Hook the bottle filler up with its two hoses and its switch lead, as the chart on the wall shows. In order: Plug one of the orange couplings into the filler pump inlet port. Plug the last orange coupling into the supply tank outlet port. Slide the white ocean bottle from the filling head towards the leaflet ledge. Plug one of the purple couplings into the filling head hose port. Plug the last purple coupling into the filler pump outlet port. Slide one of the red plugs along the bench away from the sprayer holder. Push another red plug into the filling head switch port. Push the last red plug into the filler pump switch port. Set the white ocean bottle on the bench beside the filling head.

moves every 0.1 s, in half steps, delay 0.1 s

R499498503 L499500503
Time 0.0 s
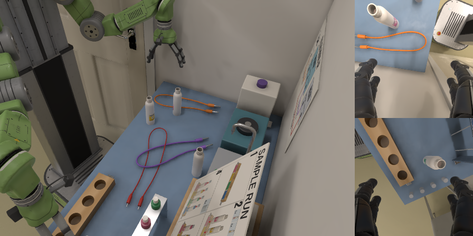C546 R432671322506600500566496425126t518426647i518574647m482574647r482426647e394626390 L496671505505600491405507529126t518574647i518426647m482426647r482574647e422637514

R499484503
R499464503
R499442503
R499428503
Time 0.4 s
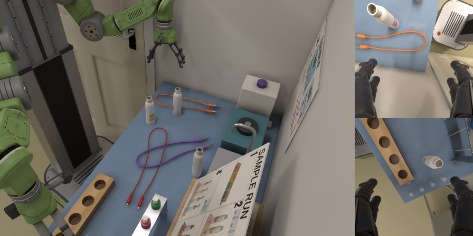C546 R432667322506600500566496425126t518426647i518574647m482574647r482426647e394625389 L497671505505600491405507529126t518574647i518426647m482426647r482574647e422638514

R499428503
R499436503
R498450501e504460494 Le502502499
R500460500
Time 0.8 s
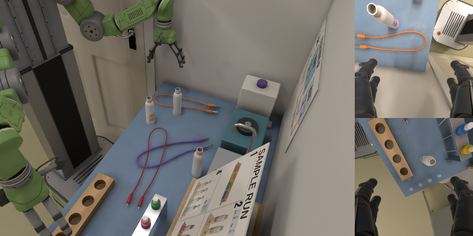C546 R432653322506600499566495425126t518426647i518574647m482574647r482426647e395618388 L496671505504600491405507529126t518574647i518426647m482426647r482574647e422638514

R499474503
R499488503
hold
hold
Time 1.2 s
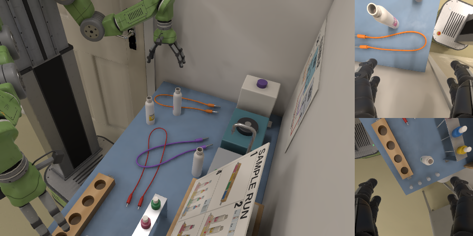C546 R432649322506600500566496425126t518426647i518574647m482574647r482426647e395613387 L497671505505600491405507529126t518574647i518426647m482426647r482574647e422638514

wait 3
R497496503
hold
hold
R499498503
hold
hold
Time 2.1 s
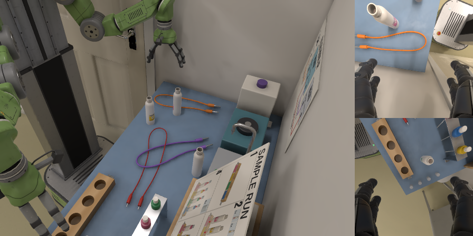C546 R432649322506600500566496425126t518426647i518574647m482574647r482426647e395613387 L496671505505600491405507529126t518574647i518426647m482426647r482574647e422638514

hold
Le504510500
hold
hold
hold
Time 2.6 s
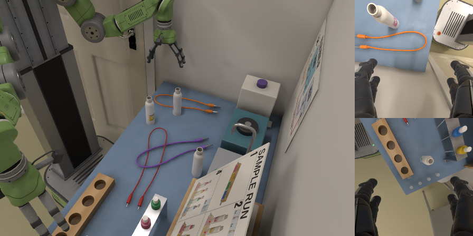C546 R432648322506600500566496425126t518426647i518574647m482574647r482426647e395613387 L497671505505600491405507529126t518574647i518426647m482426647r482574647e423639514

hold
B501499501
B507493506
B517483515
B527472524
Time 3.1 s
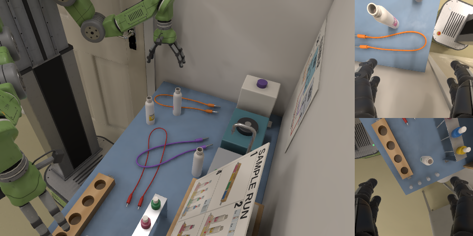C546 R433648322506600499566496425126t518426647i518574647m482574647r482426647e396613386 L496671505505599491404507529126t518574647i518426647m482426647r482574647e423639513

B535464531
B541459535
B544457537
L502500499 B543457537
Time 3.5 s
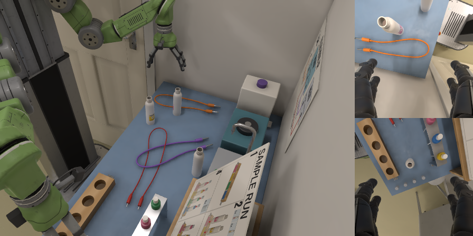C546 R449648307506600500572496431126t518426647i518574647m482574647r482426647e407613368 L497671495505600492402507521126t518574647i518426647m482426647r482574647e424639498

B538462533
B530470527
B521480518
B510490509
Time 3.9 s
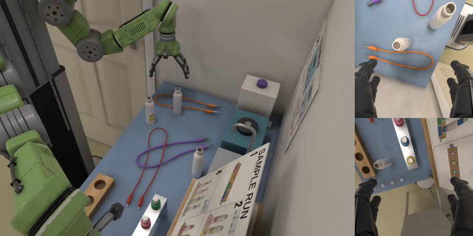C546 R471649291506600501578496438126t518426647i518574647m482574647r482426647e422613349 L501671482506600493401507511126t518574647i518426647m482426647r482574647e426639479

hold
hold
hold
hold
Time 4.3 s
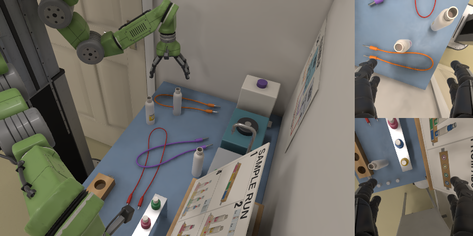C546 R474648290506600501579496439126t518426647i518574647m482574647r482426647e425613346 L501671482506600492401507510126t518574647i518426647m482426647r482574647e427639476

hold
hold
hold
hold
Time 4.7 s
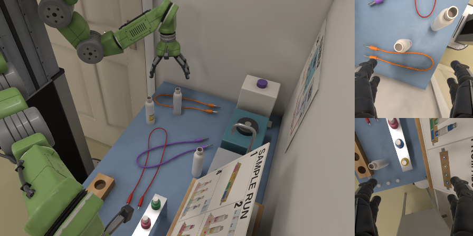C546 R474649290506600501579496439126t518426647i518574647m482574647r482426647e425613346 L501671482506600493401507510126t518574647i518426647m482426647r482574647e427639476

hold
hold
L513506503510510498500t500495500i500505500m500505500r500495500
L533514499521524495500t500490500i500510500m500510500r500490500e520506506
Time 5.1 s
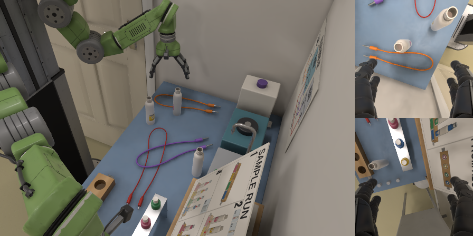C546 R473648290506600501579496439126t518426647i518574647m482574647r482426647e425613346 L501671482506600492401507510126t518574647i518426647m482426647r482574647e427639476

L558518493533538491500t500488500i500512500m500512500r500488500e526508507
Re500498500 L577516489544550484500t500490500i500511500m500511500r500489500e533514503
L599508476554562478500t500493500i500511500m500511500r500489500
L614498460559574473500t500495500i500511500m500511500r500489500
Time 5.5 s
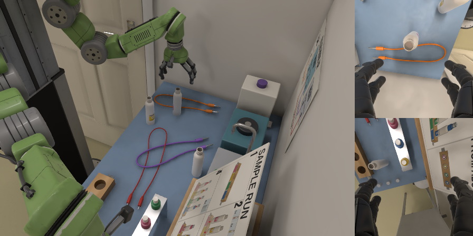C546 R474649290506600501579496439126t518426647i518574647m482574647r482426647e425613346 L512674481513598512407507536106t518561647i518439647m482439647r482561647e432641477

L618486441561580468500t500495500i500511500m500511500r500489500
L613476428560582466500t500494500i500511500m500511500r500489500
L601466418561582468500t500493500i500511500m500511500r500489500
L588462415563582472500t500492500i500511500m500511500r500489500
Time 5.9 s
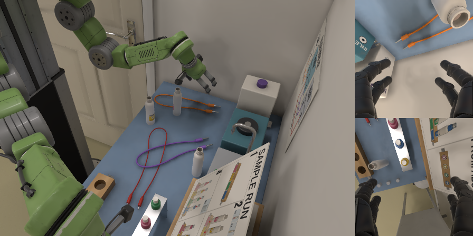C546 R474649290506600501579496439126t518426647i518574647m482574647r482426647e425613346 L537672471545582536440497580086t518554647i518452647m482452647r482548647e440645475

L571460415568578473500t500491500i500512500m500512500r500488500
L558460420572576474500t500491500i500512500m500512500r500488500
L545462427577572479500t500491500i500512500m500512500r500488500
L533466437582566480500t500491500i500512500m500512500r500488500
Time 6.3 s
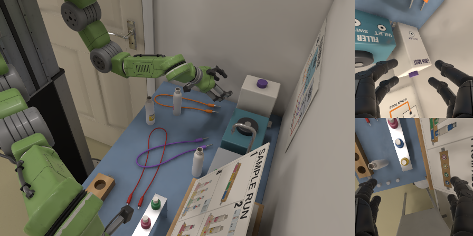C546 R474649290506600501579496439126t518426647i518574647m482574647r482426647e425613346 L554663453578553535486461591062t518544647i518465647m482465647r482535647e441647472

L523470448586560483500t500488500i500511500m500511500r500489500
L515476458591556484500t500488500i500506500m500506500r500494500
L510484469593550486500t500487500i500504500m500504500r500496500
L503490479595546485500t500496499i500507498m500507498r500493498
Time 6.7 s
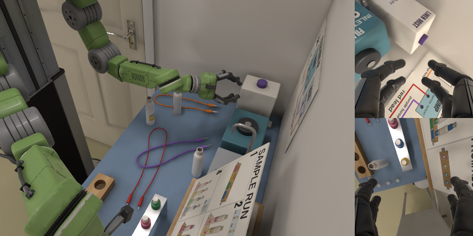C546 R474649290506600501579496439126t518426647i518574647m482574647r482426647e425613346 L560656440595525520512415552036t518530647i518478647m482478647r482522647e438648474

L501494487597540485500t500487495i500521492m500521492r500479492
L497500495599536484500t500496500i500499500m500499500r500501500
L496506501601534484500t500492499i500507498m500507498r500493498
L495510505601532484500t500503503i500489504m500489504r500511504
